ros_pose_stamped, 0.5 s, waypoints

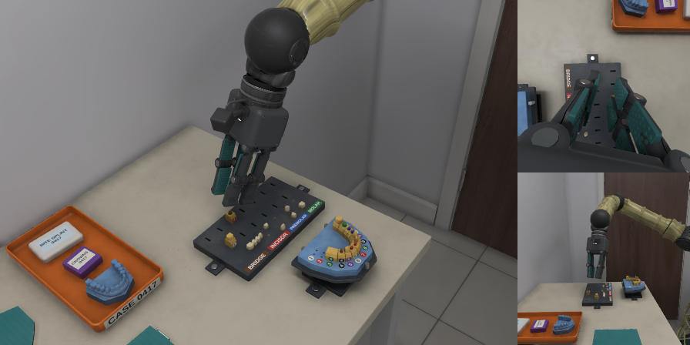R 773 -249 112, 32 21 -93, 55 -83 0, 22. Base. Camera 687 355 635, 6 -77 -63, -100 -3 -6
pose: {position: {x: 0.7728, y: -0.2491, z: 0.1116}, orientation: {x: -0.939, y: -0.285, z: -0.185, w: 0.056}}
gripper: {position: 0.0216}
base: {forward: 0.0000, left: 0.0000, turn_left: 0.000}

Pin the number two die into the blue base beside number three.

pose: {position: {x: 0.7979, y: -0.2670, z: 0.0735}, orientation: {x: -0.886, y: -0.423, z: -0.174, w: 0.083}}
